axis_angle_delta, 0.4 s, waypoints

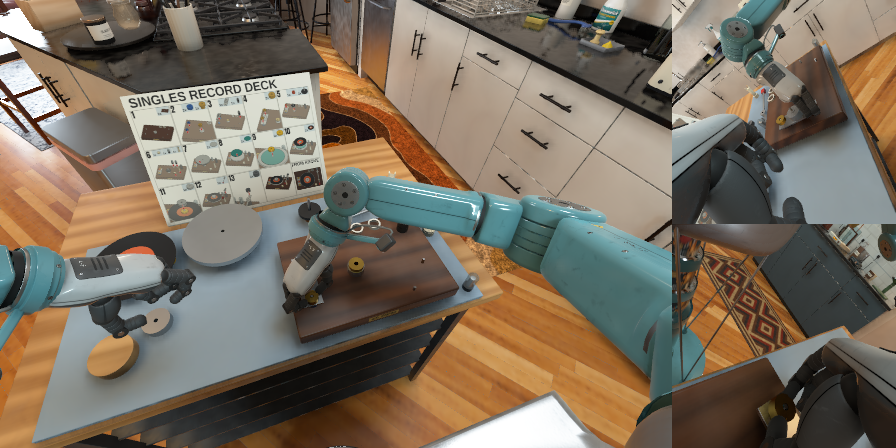R 402 -58 60, 0 -1 -100, -41 91 -1, 10, tips 17 28 106, 18 63 107, 7 44 73. L 387 152 174, 1 0 -100, -42 91 0, 19, tips 17 -23 106, 17 -70 108, 6 -44 74. Base. Head -18 49. Camera 143 -24 561, 63 -20 -75, -30 -95 0

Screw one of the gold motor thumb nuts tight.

right position: 0.1 -0.2 0.0; rotation: 0.00 -0.01 -1.00 49.2; gripper: 0.0; thumb: 0.2 1.1 -0.4; index: 0.2 -1.1 -0.5; middle: 0.0 0.0 -0.5
left position: 0.0 0.0 0.0; gripper: 1.9; thumb: 0.0 0.0 0.0; index: 0.0 0.0 0.0; middle: 0.0 0.0 0.0
